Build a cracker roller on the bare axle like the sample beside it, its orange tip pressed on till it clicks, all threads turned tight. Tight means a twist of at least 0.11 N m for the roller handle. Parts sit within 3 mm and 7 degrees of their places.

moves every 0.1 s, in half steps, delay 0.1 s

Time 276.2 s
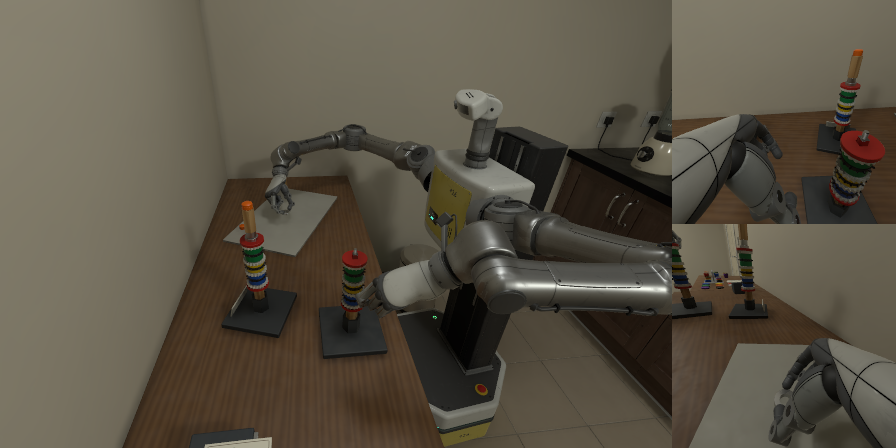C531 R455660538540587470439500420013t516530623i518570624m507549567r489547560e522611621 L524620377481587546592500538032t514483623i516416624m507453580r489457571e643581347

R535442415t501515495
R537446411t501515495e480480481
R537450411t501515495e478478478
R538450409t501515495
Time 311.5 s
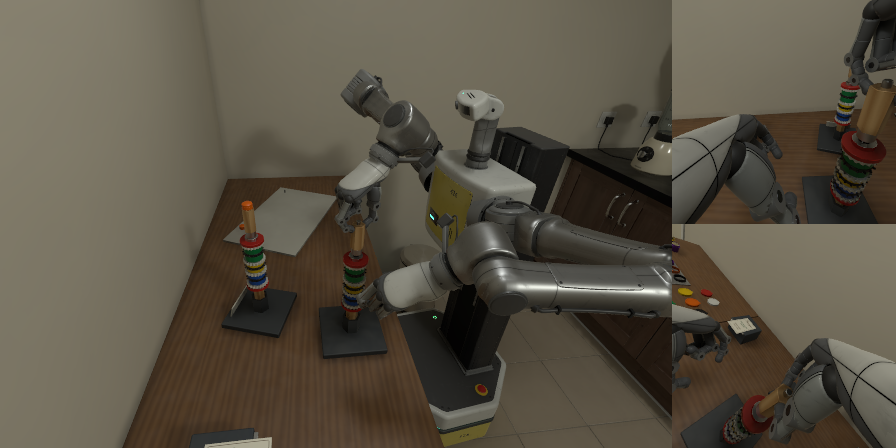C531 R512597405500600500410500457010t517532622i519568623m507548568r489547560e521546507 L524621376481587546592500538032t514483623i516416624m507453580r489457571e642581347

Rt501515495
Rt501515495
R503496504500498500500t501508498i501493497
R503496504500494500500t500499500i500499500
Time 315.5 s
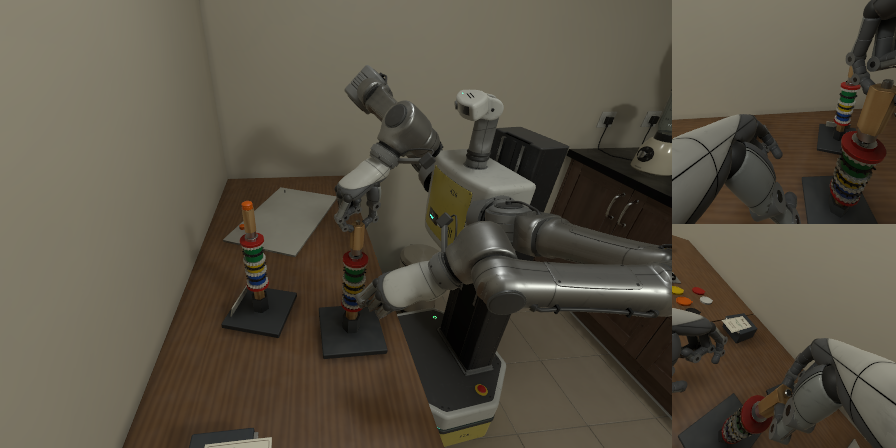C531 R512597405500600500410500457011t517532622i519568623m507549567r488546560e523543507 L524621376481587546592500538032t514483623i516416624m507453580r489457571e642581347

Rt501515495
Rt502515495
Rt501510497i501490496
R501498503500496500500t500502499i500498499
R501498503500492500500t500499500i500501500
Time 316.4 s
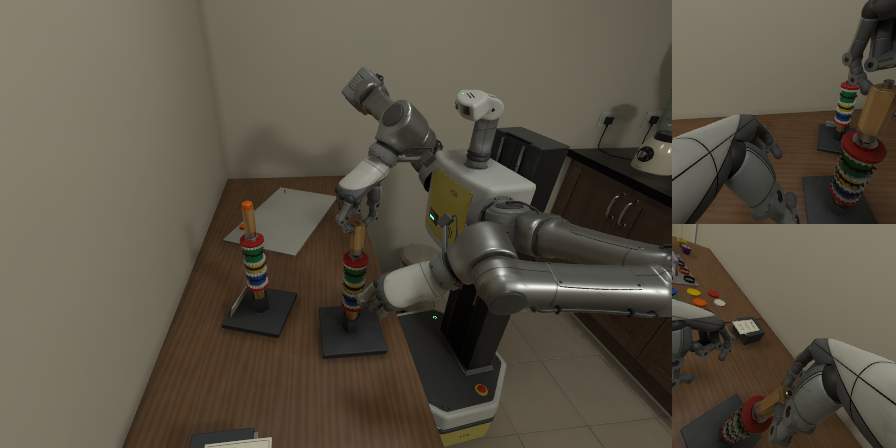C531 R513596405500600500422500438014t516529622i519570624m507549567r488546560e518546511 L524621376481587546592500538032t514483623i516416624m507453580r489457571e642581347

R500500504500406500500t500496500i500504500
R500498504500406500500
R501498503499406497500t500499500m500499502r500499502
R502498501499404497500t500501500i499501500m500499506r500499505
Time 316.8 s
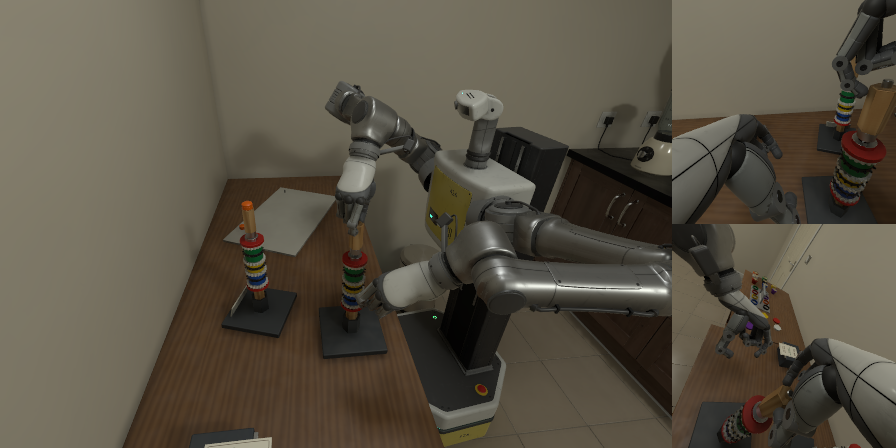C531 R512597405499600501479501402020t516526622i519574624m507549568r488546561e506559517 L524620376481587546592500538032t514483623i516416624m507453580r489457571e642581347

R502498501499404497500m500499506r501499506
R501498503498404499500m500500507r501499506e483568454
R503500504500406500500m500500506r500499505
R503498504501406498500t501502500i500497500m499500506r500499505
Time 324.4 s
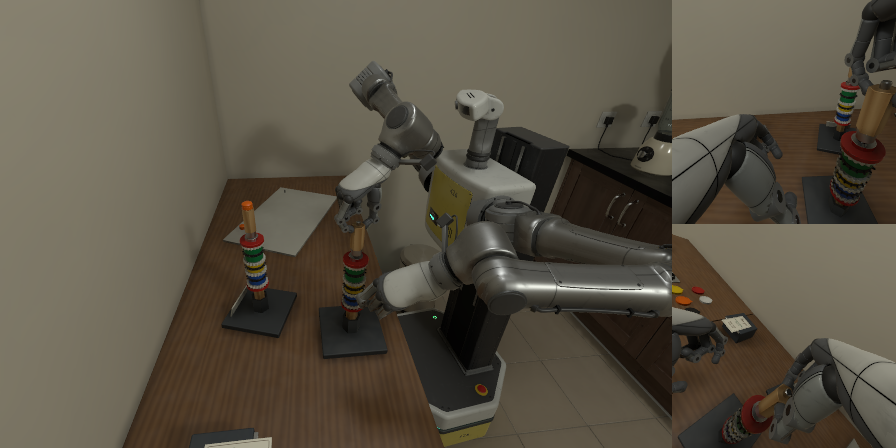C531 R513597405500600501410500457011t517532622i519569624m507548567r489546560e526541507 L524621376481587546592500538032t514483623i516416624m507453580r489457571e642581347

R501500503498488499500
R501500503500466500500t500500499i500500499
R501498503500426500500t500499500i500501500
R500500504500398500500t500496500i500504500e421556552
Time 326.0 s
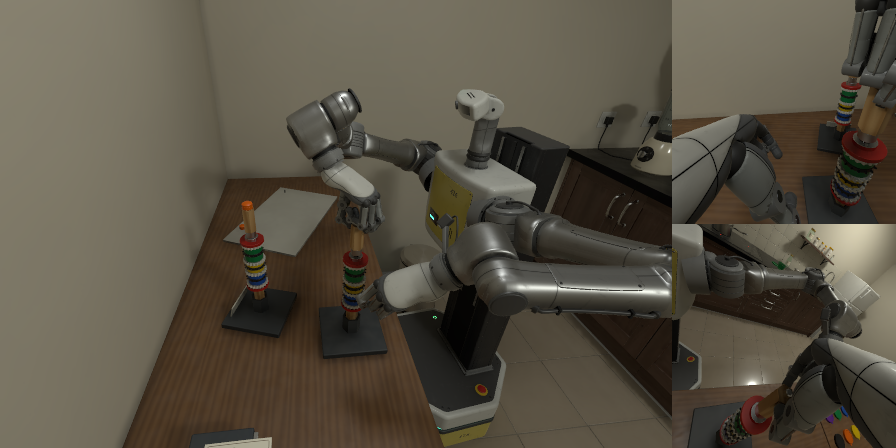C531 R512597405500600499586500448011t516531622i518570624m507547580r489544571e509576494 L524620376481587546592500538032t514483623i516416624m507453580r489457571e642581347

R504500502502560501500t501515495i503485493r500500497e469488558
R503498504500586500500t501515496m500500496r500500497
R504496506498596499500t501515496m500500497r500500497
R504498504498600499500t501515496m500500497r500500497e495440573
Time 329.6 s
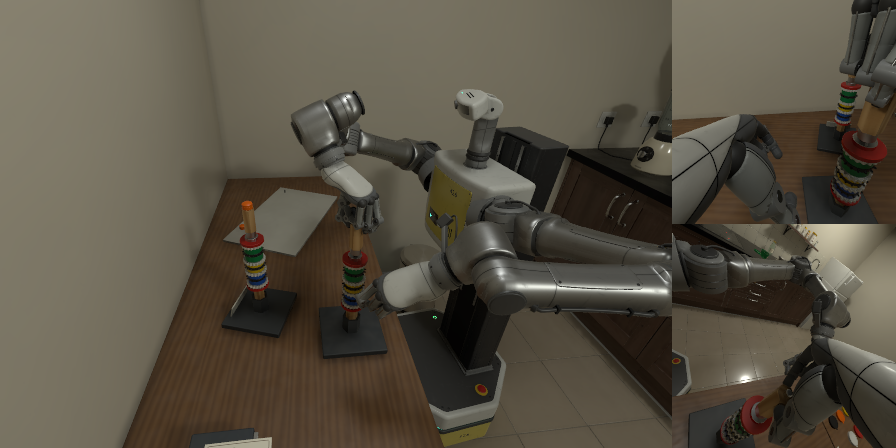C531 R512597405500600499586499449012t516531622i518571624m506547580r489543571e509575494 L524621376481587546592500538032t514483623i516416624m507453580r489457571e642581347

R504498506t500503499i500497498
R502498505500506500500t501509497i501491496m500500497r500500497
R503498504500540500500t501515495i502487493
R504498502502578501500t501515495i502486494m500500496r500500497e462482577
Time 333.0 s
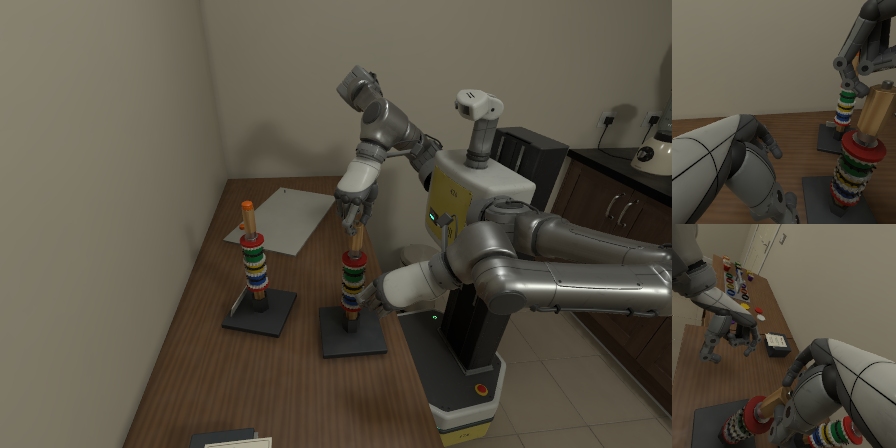C531 R513597405500600501466501406017t516528622i519574623m507548567r489547560e514548517 L524621376481587546592500538032t514483623i516416624m507453580r489457571e642581347

R501498503498404499500
R501500503500406500500m500500501
R502500501501406498500i499500500m500499506r500498505
R504500502501404498500i499501500m500498508r500497507e487574436
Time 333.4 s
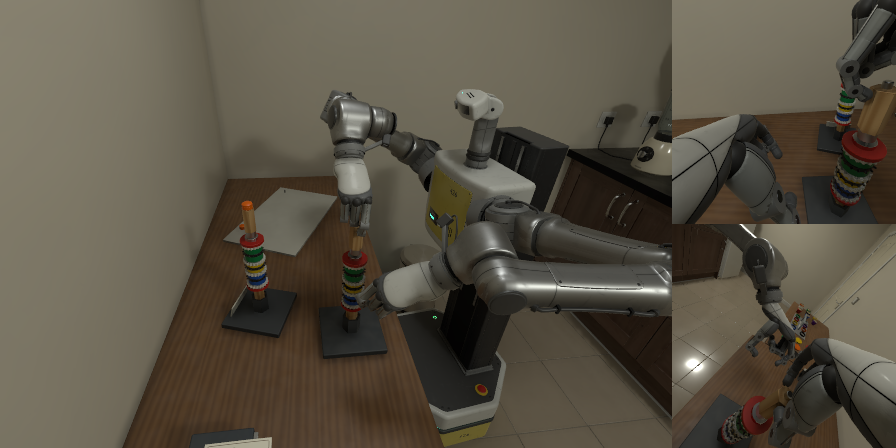C531 R512597405499600500534501406017t516527622i519574623m507547571r489545563e503565514 L524621376481587546592500538032t514483623i516416624m507453580r489457571e642581347

R504498502501404498500t500501500i498499500m500499511r500497510
R504498502501406498500t501505500i500496500
R504500502501412498500
R504502504501442498500t501505500i501496500
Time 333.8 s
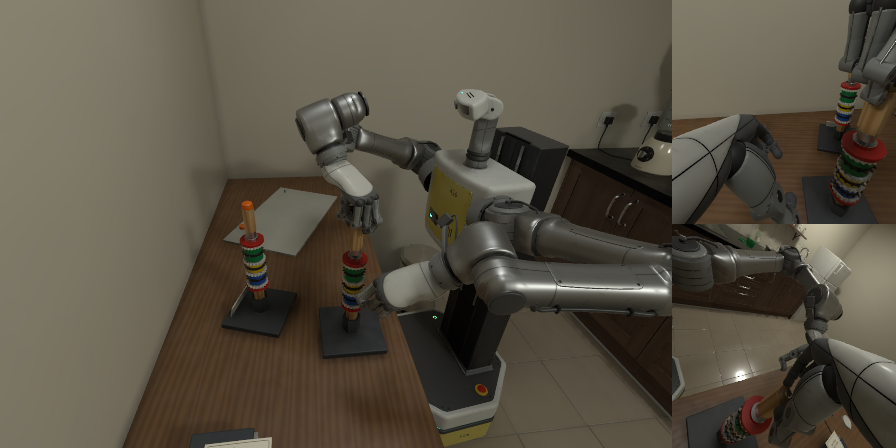C531 R512597405500600499583500445012t516531622i518571623m507547580r489543571e507575497 L524621376481587546592500538032t514483623i516416624m507453580r489457571e643581347

Rt500499500i499500500
R504498506502496501500t500505499i500495499m500500499r500500499
R502498505500506500500t501511497i502489496m500500497r500500497
R504498502500540500500t501516495i502485494m500500496e479492539
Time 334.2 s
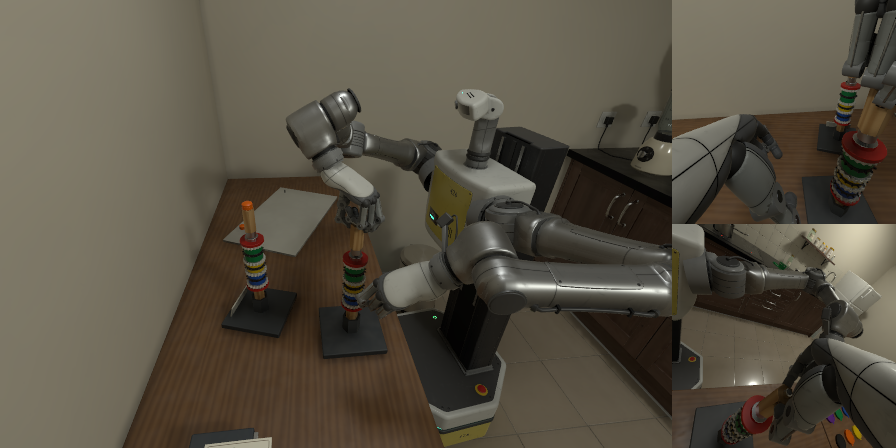C531 R512597405500600500583500444010t517532622i518569623m507547578r489543569e509576495 L524621376481587546592500538032t514483623i516416624m507453580r489457571e642581347

R502498501502576501500t501514495i502486494r500500497
R502498505500594500500t501516495i502485494m500500497r500500497e471460591
R504498506498600499500t501516495m500500497r500500497
R504498504497600501500t501516495m500500497r500500497
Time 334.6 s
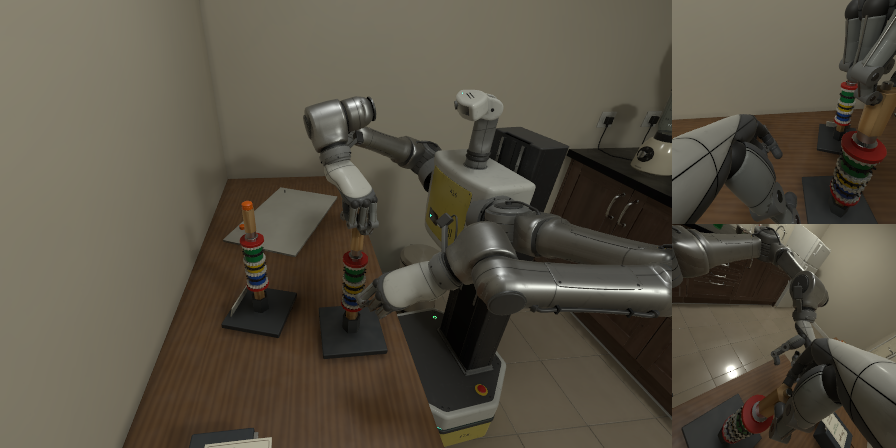C531 R512597405500600501538501408009t517533622i518569623m507547574r489543566e503567512 L524620376481587546592500538032t514483623i516416624m507453580r489457571e643581347

R504498502497598501500t501516495m500500497r500501497
R504498502497598501500t501515495m500500497r500501497e550408525
R504498502497600501500t501515495m500500497r500501497
R503498504500600500500t501515495m500501497r500501498
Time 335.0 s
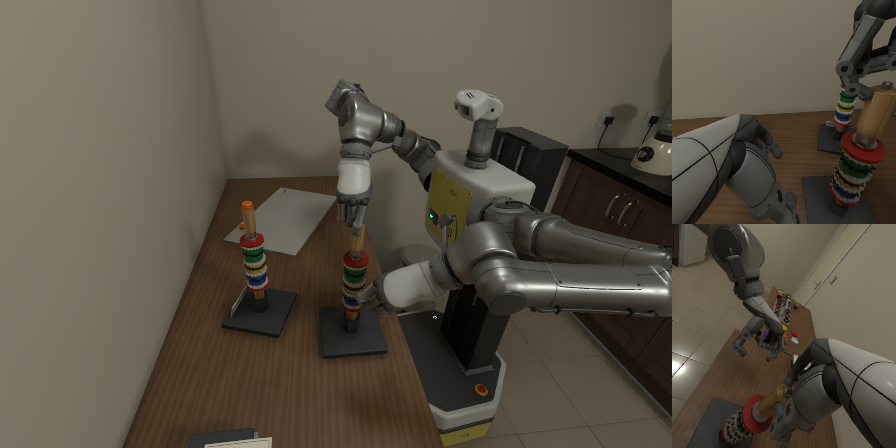C531 R513597405500600500459501409009t517533622i518569623m507547570r489544562e513549518 L524621376481587546592500538032t514483623i516416624m507453580r489457571e642581347

R503498504500600500500t501516495
R501498503499598502500t501516495m500501498r500502499e586444444
R502498501500592504500t501516495m500501499
R502498501501560503500t501515495
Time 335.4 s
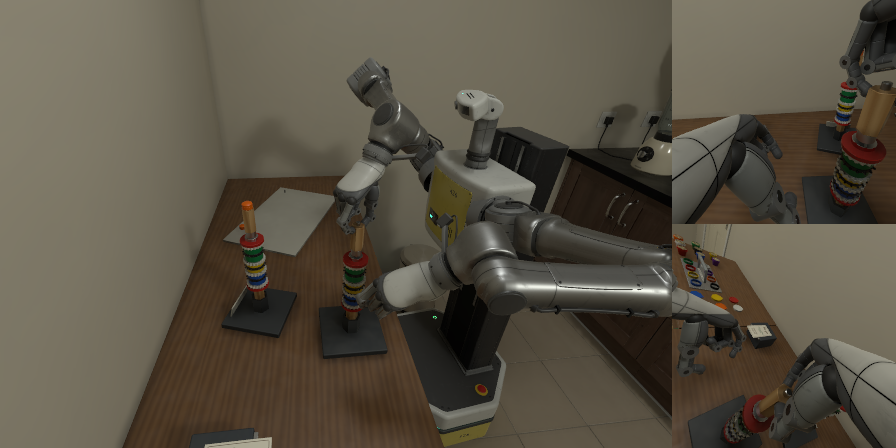C531 R512597405501600500415501448010t517533622i518569623m507548568r489546561e529537509 L524621376481587546592500538032t514483623i516416624m507453580r489457571e642581347

R503498504501524503500t501515495
Rt501515495
Rt501515495
Rt501515495
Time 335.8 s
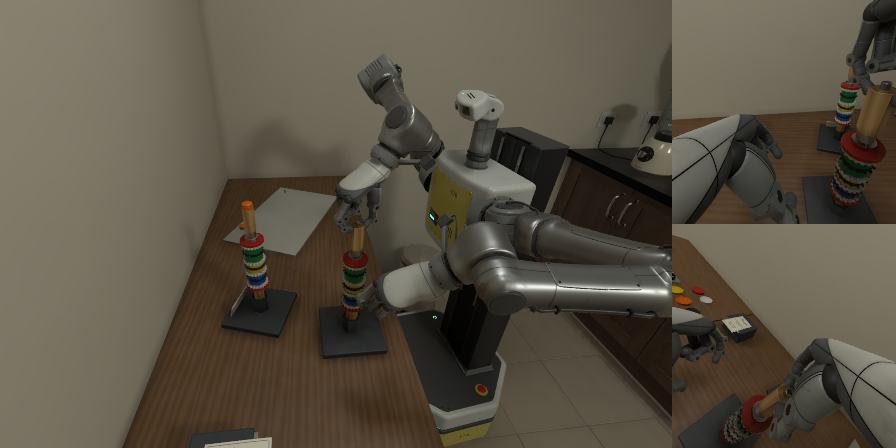C531 R512597405500600500410500457010t517533622i518569623m507549568r489547560e532536507 L524621376481587546592500538032t514483623i516416624m507453580r489457571e642581347

Rt501515495
Rt501515495i503485494
R502500501t501515495
Rt501515495
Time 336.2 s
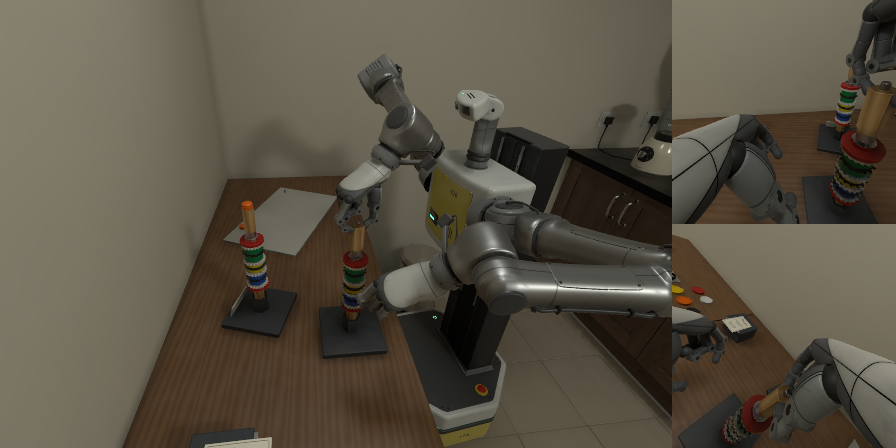C531 R513597405500600500410500457010t517533622i519569623m507549568r489547560e532536507 L524621376481587546592500538032t514483623i516416624m507453580r489457571e642581347

Rt501515495
Rt501515495
Rt501515495
R503500504500498500500t500508498i501492497
R503500504500494500500t500500501i500499500
R501500503500492500500t500499500i500501500
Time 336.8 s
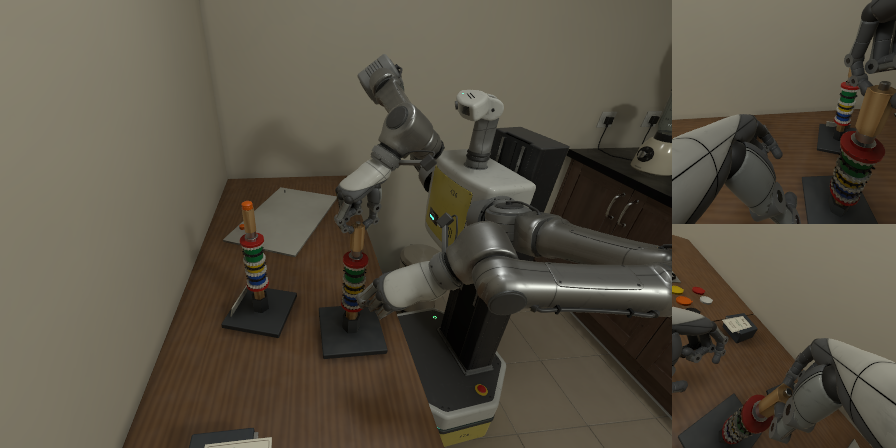C531 R513597405500600500410500456011t517532622i519570623m507549568r489547560e531536507 L524621376481587546592500538032t514483623i516416624m507453580r489457571e642581347

R501500503500490500500
R501500503498466499500t500500499i500501500
R501498503498426499500t500499500e435530546
R499498506501398498500t500496500i500503500
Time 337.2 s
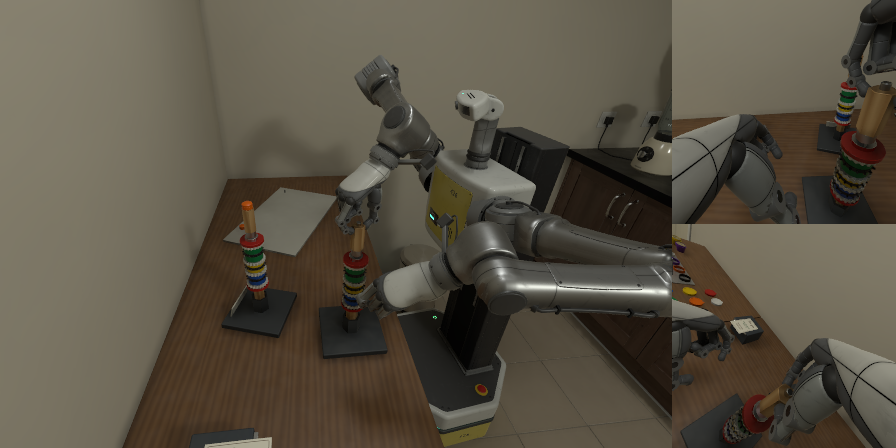C531 R513598405500600500420500440013t516531622i519572624m507549568r489547560e524539512 L524621376481587546592500538032t514483623i516416624m507453580r489457571e642581347

R499496506500388500500i500503499
R499498502498386499500m500499503r500499503
R500498500499386497500i499501500m500499506r500498505e429602494
R502498501499386497500m500498508r500497507
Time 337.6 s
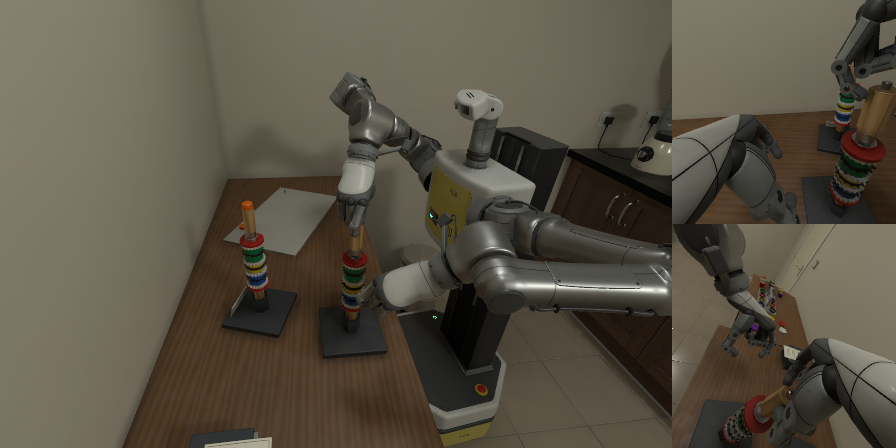C531 R512598405499600501499501400018t516527622i518575623m507548571r489545563e507557517 L524621376481587546592500538032t514483623i516416624m507453580r489457571e642581347

R501496503499386497500m500500507r500499506
R501498503499386497500t501503500i500498500m500500507r500499506
R501498503499386497500t501505500i500496500e532554389
R505500503501410498500i500496500
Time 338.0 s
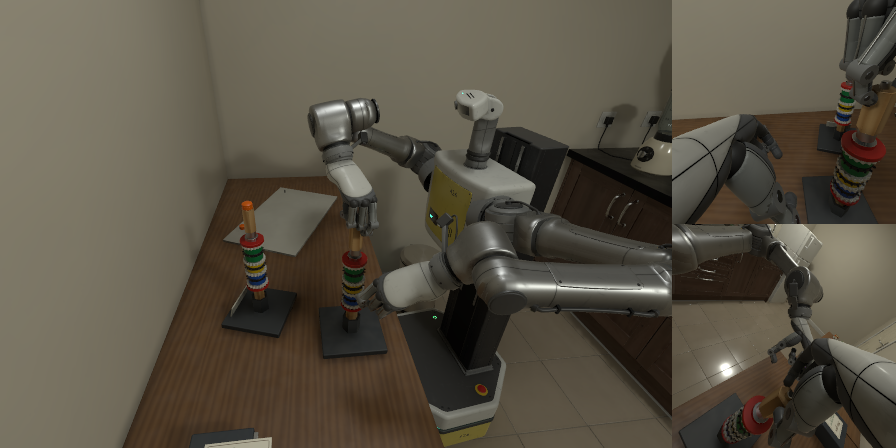C531 R512597405499600500573500431015t516529622i518573623m507547580r489543571e506573501 L524621376481587546592500538032t514483623i516416624m507453580r489457571e643581347

R507500504501454498500t500501500i500496500
Rt500498500i501495500
Rt500502499i500498499
R500498504500522500500t501510498i501494497m500500497r500500498
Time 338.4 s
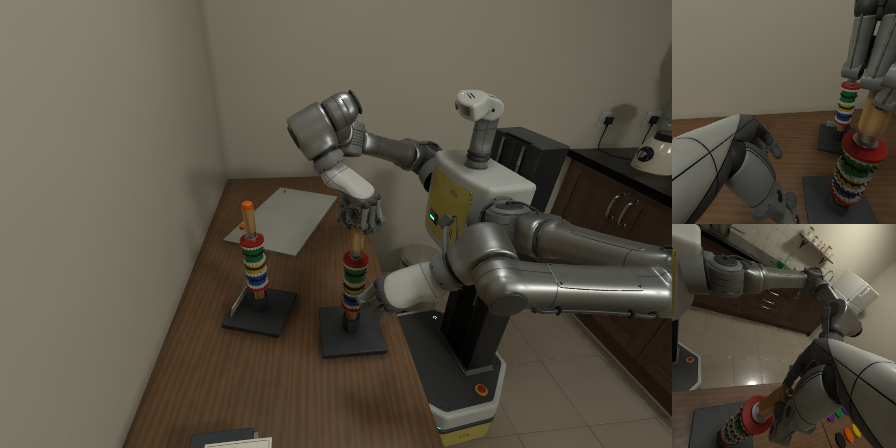C531 R513597405500600500585500447013t516529622i518569624m507547580r489543571e509575495 L524620376481587546592500538032t514483623i516416624m507453580r489457571e642581347

R502498501502560501500t502516496i502489495r500500497
R503496504500586500500t501516495i502487494m500500496r500500497e467466584
R504496506497596501500t501515495i502486494m500500497r500500497
R504496506497598501500t501515495m500500497r500500497
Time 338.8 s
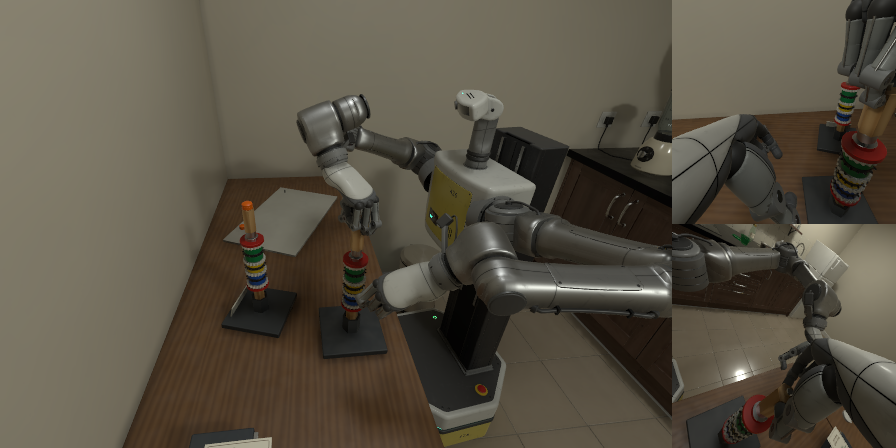C531 R512598405500600501553501415009t517533622i518569623m507547576r489543568e503568510 L524621376481587546592500538032t514483623i516416624m507453580r489457571e643581347

R503496504498598499500t501515495m500500497r500500497
R504496502498598499500t501515495m500500497r500500497e546408534
R504496502499598502500t501515495m500500497r500501497
R504496502499598502500t501515495m500500497r500501497
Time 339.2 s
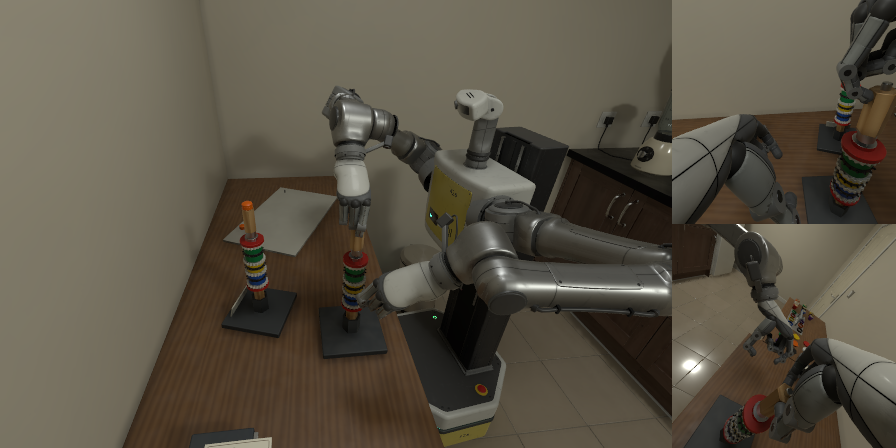C531 R513598405501600501485501401009t517533622i518569623m507547573r489543564e512550518 L524621376481587546592500538032t514483623i516416624m507453580r489457571e643581347

R503496504499598502500t501515495m500500497
R501496503499600502500t501515495m500501497r500501498e586436451
R501496503499600502500t501515495
R504496502500578504500t501515495m500501498r500501499
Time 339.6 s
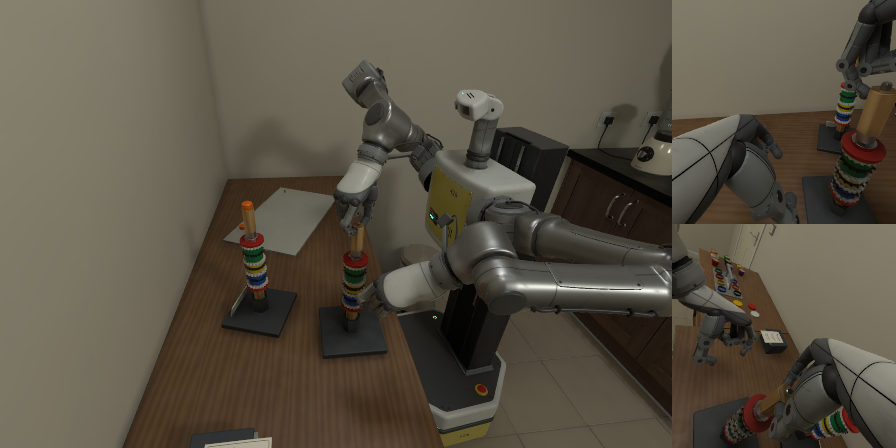C531 R513598405501600500424501436010t517533622i518569623m507548569r489545561e528537510 L524620376481587546592500538032t514483623i516416624m507453580r489457571e642581347

R501496503500538504500t501515495m500501499r499502499
Rt501515495
R500496504500502500500t501515495
R503496504t501515495
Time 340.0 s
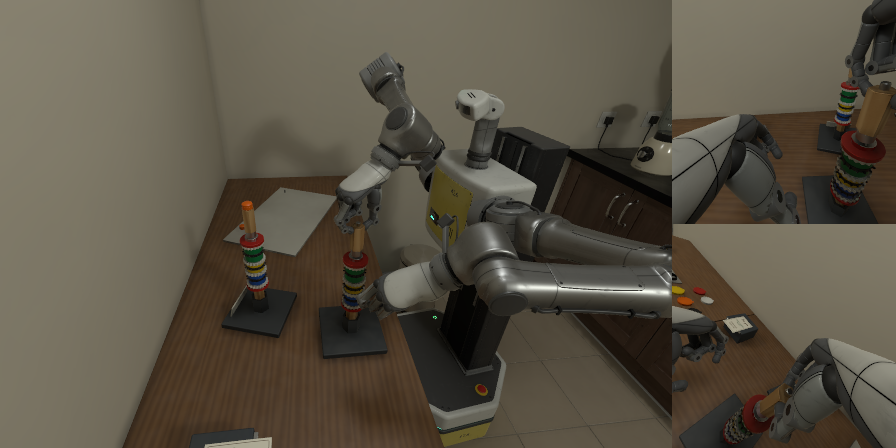C531 R512598405500600500410500457010t517533622i518569623m507549567r489547560e533535507 L524621376481587546592500538032t514483623i516416624m507453580r489457571e642581347

Rt501515495
Rt501515495
Rt501515495
R500494504t501515495
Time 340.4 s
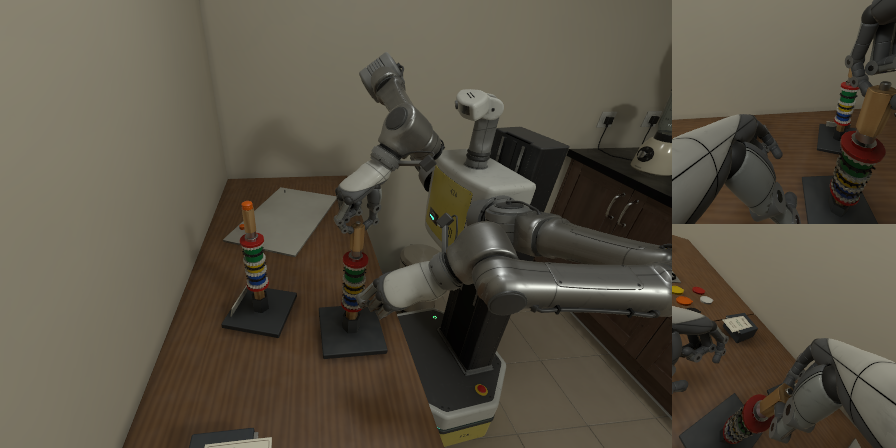C531 R513598405500600500410500457010t517533622i518569623m507549567r488547560e533535506 L524621376481587546592500538032t514483623i516416624m507453580r489457571e642581347

Rt501515495
Rt501515495
Rt501515495
Rt501515495
Rt501511497i502489496
R503496504500496500500t500504499i500496499
R503496504500492500500t500499500i500501500
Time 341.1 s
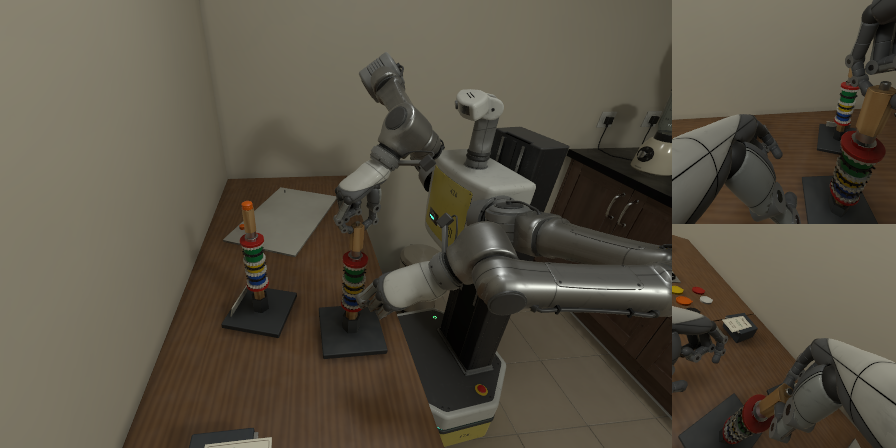C531 R513597405500600500410500456011t517532622i518570624m507549567r488547560e533535507 L524621376481587546592500538032t514483623i516416624m507453580r489457571e642581347

R501496503500490500500
R500496504500482500500t500499499
R501498503500448500500i500500499e457518532
R503500504500410500500t500497500i500502500
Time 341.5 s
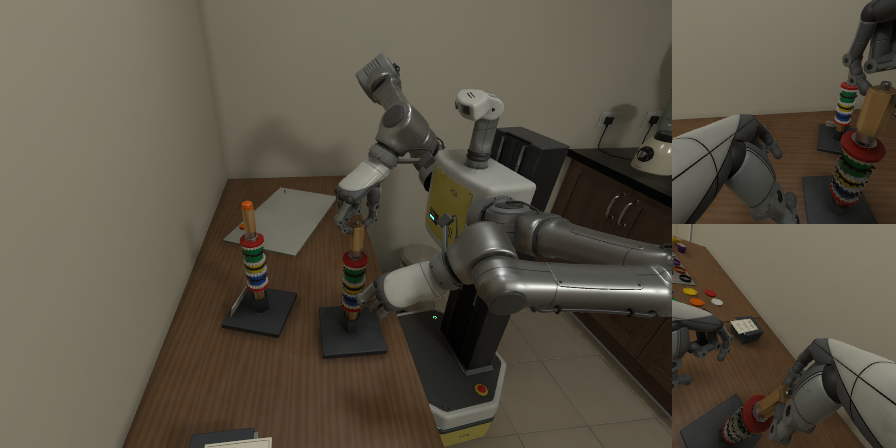C531 R513597405500600501420500440014t516530622i518571623m507549567r488547560e528537511 L524621376481587546592500538032t514483623i516416624m507453580r489457571e642581347

R500500504498390499500t500497500i500503500
R497498505499386497500i500503500e407586535
R498498504499388497500t500499500i500501500
R504498500498388499500t500499500m500499503r500499502
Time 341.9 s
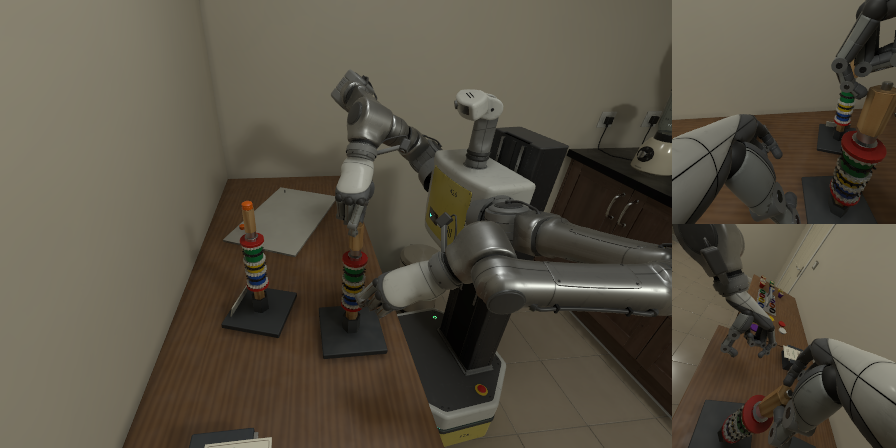C531 R512597405499600501488501401018t516528622i518575623m507549567r488547560e510553519 L523621376481587546592500538032t514483623i516416624m507453580r489457571e642581347

R504500502499386497500m500498507r501497506
R501500503501386498500t500501500i500499500m500499512r501497511e482594420
R501500503501386498500t501504500i500496500
R505500503501392498500
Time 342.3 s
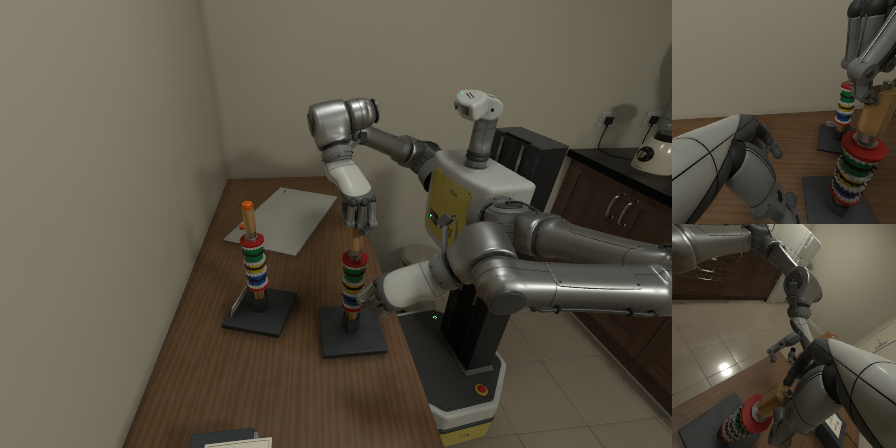C531 R512597405499600499572500431014t516529622i518572623m507547579r489544571e505572505 L524621376481587546592500538032t514483623i516416624m507453580r489457571e642581347

R507502504501430498500t500504500i500496500
R507500504501472498500t501504500i501496500
Rt500501500i500498500
R504498506502506501500t500507498i501493497m500500498r500500498e504492497
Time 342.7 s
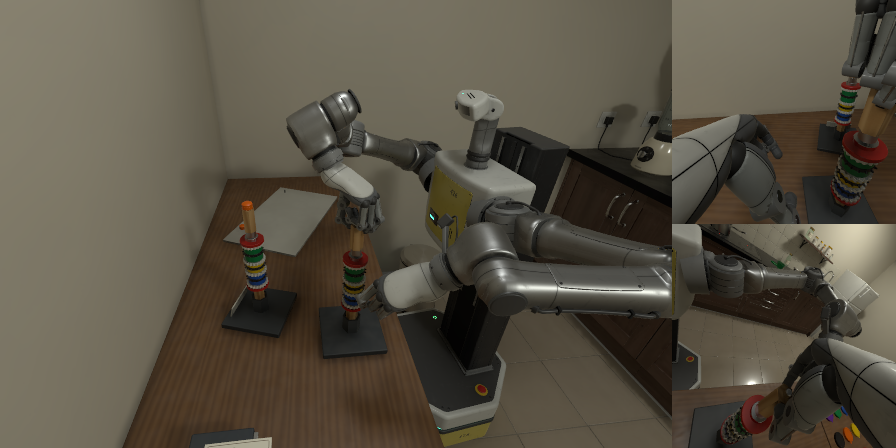C531 R512597405500600499585499448012t516531622i518571624m507547580r489544571e509575495 L524621376481587546592500538032t514483623i516416624m507453580r489457571e642581347

R503498504502540501500t501513496i502487494m500500496r500500497e481486538
R502498501500576500500t501515495i503486493r500500497
R502498505498594499500t501515495i502485494m500500497r500500497e472460589
R504496506498598499500t501515495m500500497r500500497
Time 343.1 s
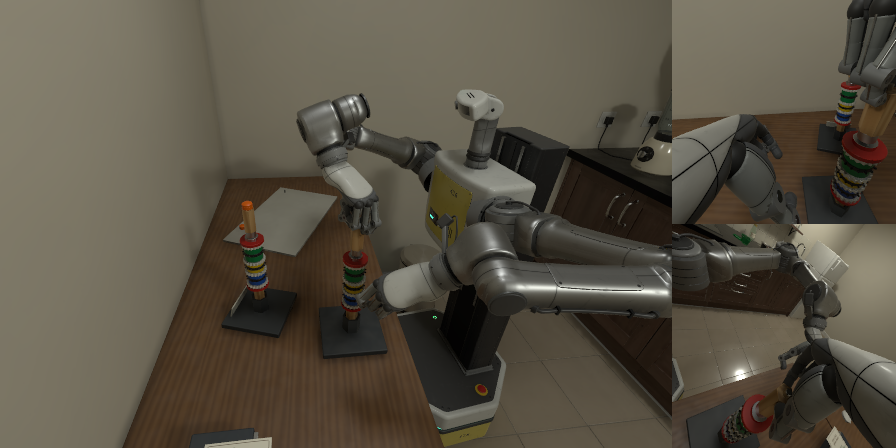C531 R512597405500600501546501411010t517532622i518569623m507547575r489544567e504569508 L524621376481587546592500538032t514483623i516416624m507453580r489457571e642581347

R504496504497600501500t501515496m500500497r500500497
R504498500497598501500t501515495m500500497r500500497e536410544
R504498502498598499500t501515495m500500497r500501497
R504498502498598499500t501515495m500500497r500501497
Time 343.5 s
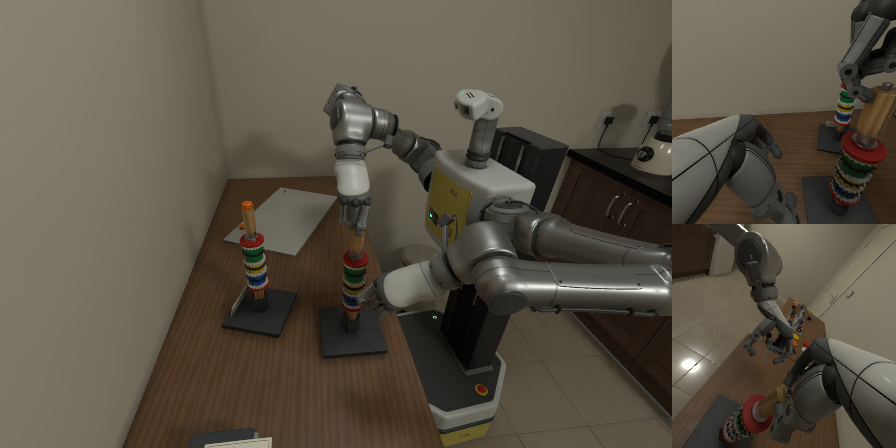C531 R512597405500600501485501401010t517532622i518569623m507548572r489544564e511551519 L524620376481587546592500538032t514483623i516416624m507453580r489457571e643581347

R503498504499598502500t501515495i503486494m500500497r500501497
R504498502499598502500t501515495m500501497e590430457
R504498502499600502500t501515495r499501498
R504498502501592503500t501515495i502486494
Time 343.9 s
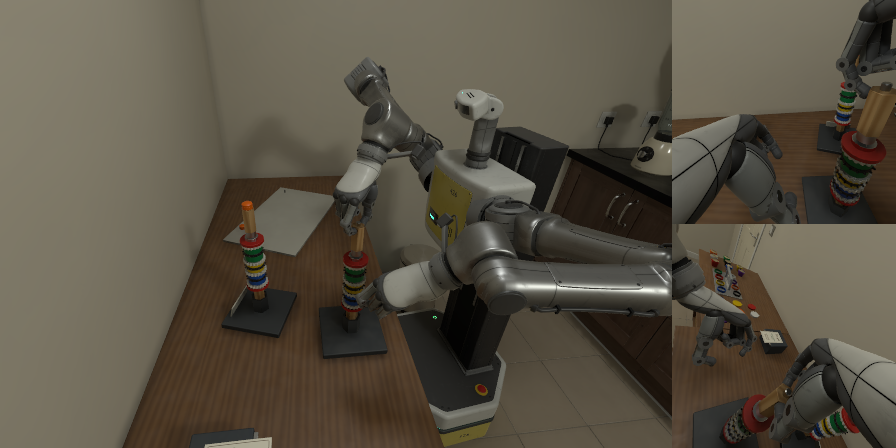C531 R512597405501600500424501435010t517532622i519569623m507548568r489545561e528537512 L524621376481587546592500538032t514483623i516416624m507453580r489457571e642581347

R501496503501560503500t501515495r500501499
Rt501515495
Rt501515495
Rt501515495
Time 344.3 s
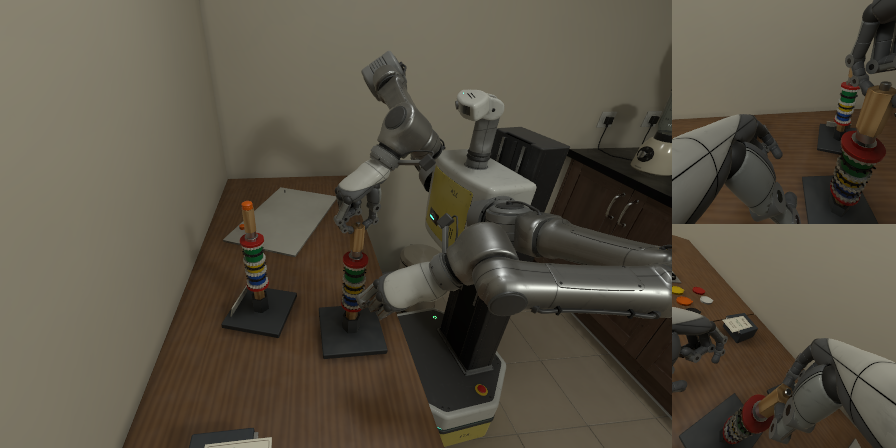C531 R512597405500600500410500457010t517532622i519569623m507549568r489546560e534534507 L524621376481587546592500538032t514483623i516416624m507453580r489457571e642581347

Rt501515495
Rt501515495
Rt501508498i501493497
R503498504500494500500t500500499i500499500
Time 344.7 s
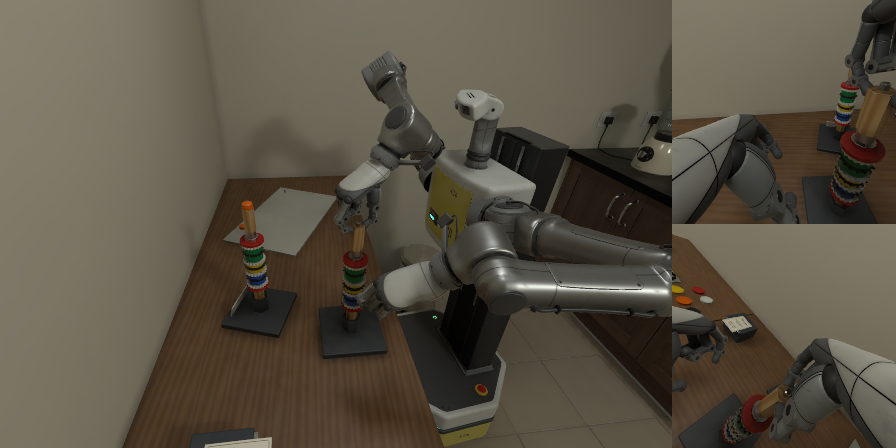C531 R512597405500600500410500457010t517532622i519569623m507549568r489546560e534534507 L524621376481587546592500538032t514483623i516416624m507453580r489457571e642581347

R503498504500490500500t500499500i500501500
R501498503500488500500e494502504
R501498503500470500500t500499500i500501500
R503498504500438500500
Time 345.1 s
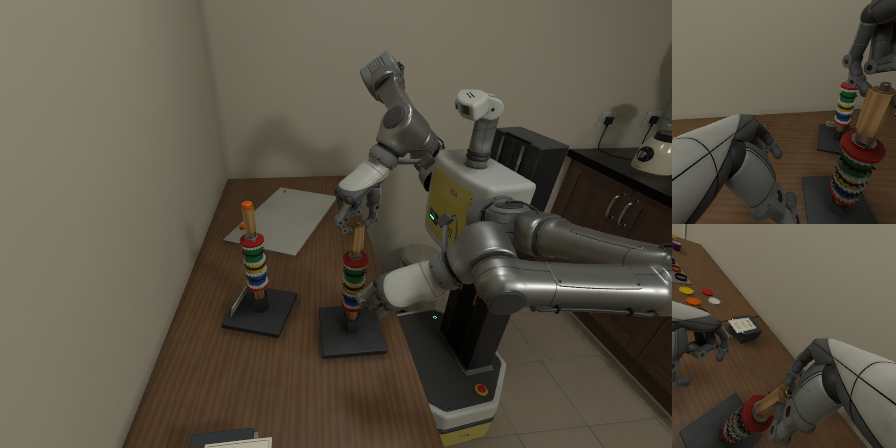C531 R513597405500600501416500446013t516530622i518571623m507549568r489546560e532535509 L524621376481587546592500538032t514483623i516416624m507453580r489457571e642581347

R500498504498414499500t500497500i500503500e422544551
R497498505498406499500t500497500
R501498503498404499500i500502499
R502498501499406497500t500499500m500500501r500500501
